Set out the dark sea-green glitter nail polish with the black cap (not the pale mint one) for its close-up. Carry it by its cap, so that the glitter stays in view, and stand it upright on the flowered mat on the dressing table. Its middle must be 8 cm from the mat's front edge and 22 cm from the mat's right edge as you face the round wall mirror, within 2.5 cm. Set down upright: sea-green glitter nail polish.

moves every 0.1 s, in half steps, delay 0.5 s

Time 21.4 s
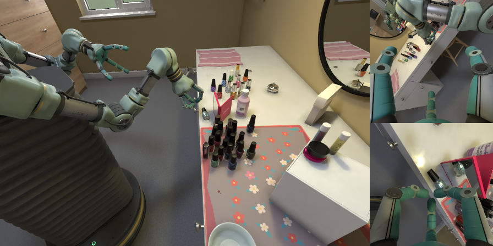C542 R505611411546589500544477413013t500486633i512507634m488507633e429598379 L425574440585543470458521412142t500582647i571459647m429459647e322588482

Ri505503503
hold
hold
R504506501
R512518504500498500500
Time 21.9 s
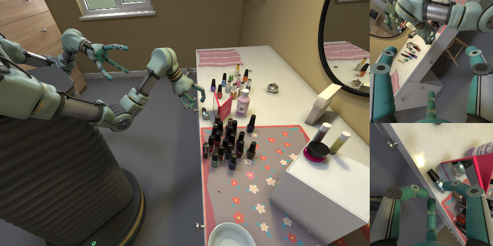C542 R505611411546589500544477413027t500486633i531517644m488507633e429598379 L425574440585543470458521412142t500582647i571459647m429459647e322588482

R518534509
R523542510499498502500
R524544509
R522538507500498500500
R518534504
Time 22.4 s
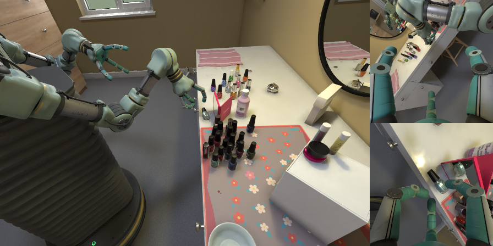C542 R506612411546589500544477413030t500486633i535520646m488507633e430598379 L424574440585543470458521412142t500582647i571459647m429459647e322588482

R514526501
R512518497
R510510497
R507502498
hold
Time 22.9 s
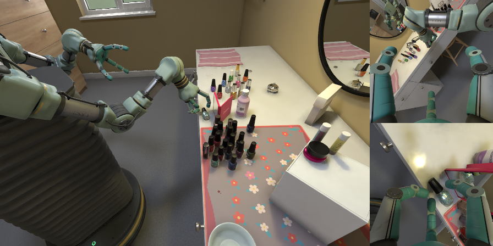C542 R511621413546589500546476414031t500486633i535520646m488507633e431598377 L425574440585543470458521412142t500582647i571459647m429459647e322588482

hold
hold
Ri491495500
Ri492496503
Ri490494501
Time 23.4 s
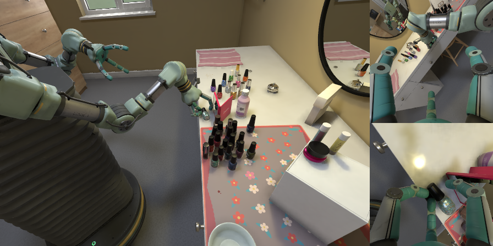C542 R514625414546589500546476414031t500486633i535520646m488507633e432598377 L425574440585543470458521412142t500582647i571459647m429459647e322588482

Ri489493499
Ri487492497
Ri487493497
Ri487493497
Ri487493496
hold
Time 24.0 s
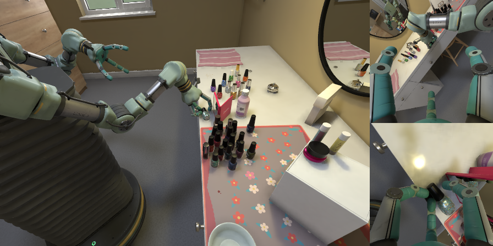C542 R514625414546589500546477414025t500486633i528516648m488507633e432598377 L425574440585543470458521412142t500582647i571459647m429459647e322588482

hold
hold
Re511500493
Re518502484
Re525502474
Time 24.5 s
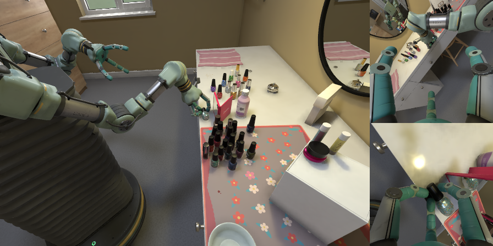C542 R514625414546589500546476414020t500485633i520512648m487506632e432598377 L425574440585543470458521412142t500582647i571459647m429459647e322588482

R497496498
R492482497
R487464497
R480440497
R472422496501502498500
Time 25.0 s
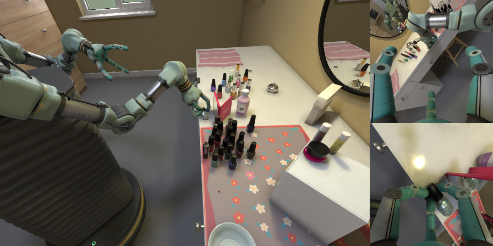C542 R514625414546589500546476414020t500485633i520512648m487506632e434599375 L424574440585543470458521412142t500582647i571459647m429459647e322588482

R470412489504506495500
R471410479506512492500
R476422466511518486500
R483436454515524481500
R489454446517530478500
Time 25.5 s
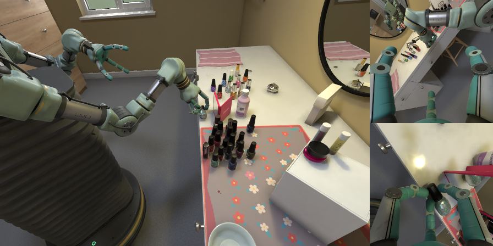C542 R512620413546589500546477414020t500485633i519512648m486505633e436598373 L425574440585543470458521412142t500582647i571459647m429459647e322588482

R494464447519532476500
R497472446519532476500
R497474446519530476500
R497474446519530476500
R498476448517530478500
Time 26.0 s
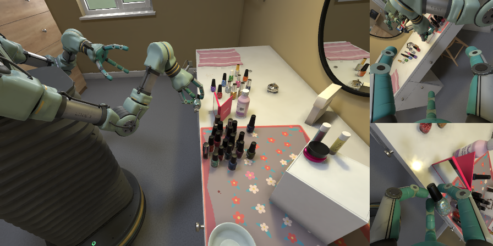C542 R506602408554584501535479409019t500485633i519512648m485505633e436599372 L425574440585543470458521412142t500582647i571459647m429459647e322588482

R499474446517530478500
R499474446519530476500
R498476448519530476500
R498476448519530476500
R499476446519530476500
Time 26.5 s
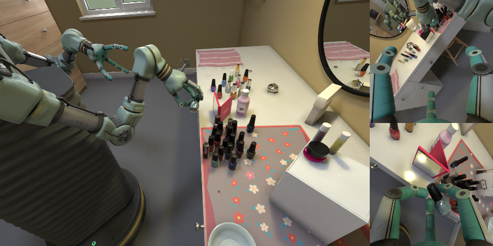C542 R506595396568573498508490401019t500485633i518512648m485505633e431605366 L425574440585543470458521412142t500582647i571459647m429459647e322588482

R502476443517530475500
R503478441520528475500e504512450
R503480438520528475500e506512444
R504482434520526475500
R506484431520526475500
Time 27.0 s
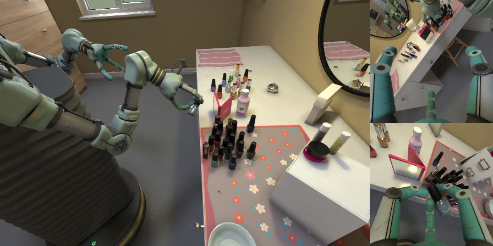C542 R506590384579560491484506401020t500485633i518512648m485505633e429609359 L425574440585543470458521412142t500582647i571459647m429459647e322588482

R509486428521526473500
R511488425522524472500
R513492419522522472500
R518494412524520470500
R522500405523516467500
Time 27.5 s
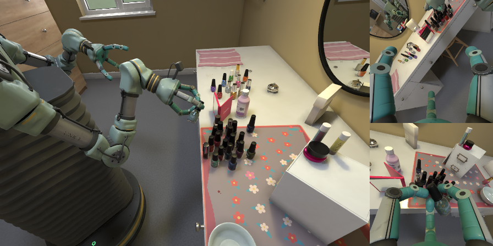C542 R507585370586546480465526410019t500485633i518512648m485505633e429612347 L425574440585543470458521412142t500582647i571459647m429459647e322588482

R525504400523514467500
R529510393523510467500
R531514390523506467500
R534520386523504465500
R534522389523502465500
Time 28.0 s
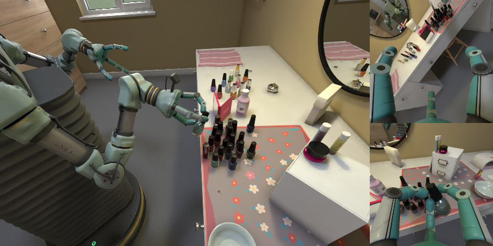C542 R510583352590531470458549424020t500485633i518512648m485505633e430613328 L425574440585543470458521412142t500582647i571459647m429459647e322588482

R533530394522498466500
R529538403520494472500
R521556425515486478500
R513566449511480486500
R504570475506476492500
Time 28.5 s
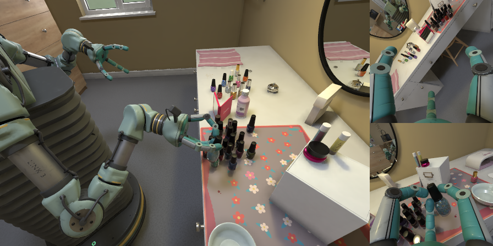C542 R517585328594511467469571437019t500485633i518512648m485505633e426606293 L425574440585544470458521412142t500582647i571459647m429459647e322588482

R500564490504476498500
R497550498501482498500
R496534499500486500500
R496518499
hold
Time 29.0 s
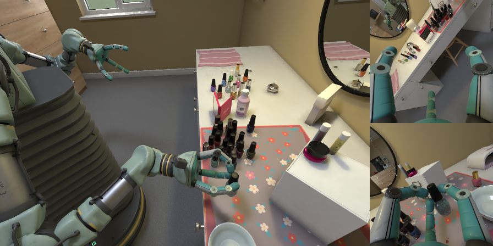C542 R524596308597496474489583446019t500485633i518512648m485505633e417596273 L425574440585544470458521412142t500582647i571459647m429459647e322588482

hold
hold
hold
hold
R496496502
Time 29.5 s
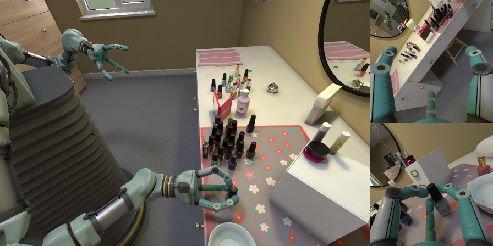C542 R524607307599495488498584446019t500485633i518512648m485505633e414593269 L425574440585544470458521412142t500582647i571459647m429459647e322588482

hold
R498496503
hold
hold
R497496500
hold
